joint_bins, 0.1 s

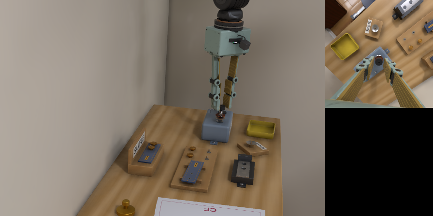R joints 41 31 120 0 29 6, 512 -426 982, 0 0 -100, 73 68 0, 34. Torso joints 150. Camera 417 1122 1507, 17 -92 -34, -98 -20 5

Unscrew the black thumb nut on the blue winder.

128 128 128 128 128 160 49 128
